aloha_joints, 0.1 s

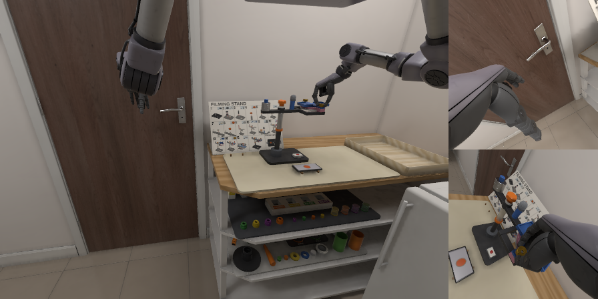R joints -5 41 112 54 -67 -20, 445 -378 301, -1 0 -100, 84 55 -1, 18, tips 14 29 124, 22 61 125, 5 62 125, -12 41 58, -27 38 54. L joints 21 21 79 23 -64 -4, 592 424 272, 0 0 -100, -100 0 0, 96, tips 15 12 123, 26 -105 124, 5 -106 125, -16 -106 122, -40 -102 103. Torso joints 788. Base. Camera -417 247 471, 91 -18 -38, -19 -98 1
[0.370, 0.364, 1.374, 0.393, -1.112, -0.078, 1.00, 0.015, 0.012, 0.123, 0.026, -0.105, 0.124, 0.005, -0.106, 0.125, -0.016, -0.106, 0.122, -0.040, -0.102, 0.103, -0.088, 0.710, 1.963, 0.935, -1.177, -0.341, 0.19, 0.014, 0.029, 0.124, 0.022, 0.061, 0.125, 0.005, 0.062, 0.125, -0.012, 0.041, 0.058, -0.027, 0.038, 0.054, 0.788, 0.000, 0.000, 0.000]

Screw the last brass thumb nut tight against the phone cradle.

[0.370, 0.363, 1.374, 0.391, -1.112, -0.077, 1.00, 0.015, 0.012, 0.123, 0.026, -0.105, 0.124, 0.005, -0.106, 0.125, -0.016, -0.106, 0.122, -0.040, -0.102, 0.103, -0.138, 0.537, 2.041, 0.448, -1.198, 0.166, 0.03, 0.017, 0.040, 0.121, 0.021, 0.053, 0.123, 0.005, 0.056, 0.123, -0.012, 0.042, 0.056, -0.027, 0.039, 0.052, 0.788, 0.000, 0.000, 0.000]
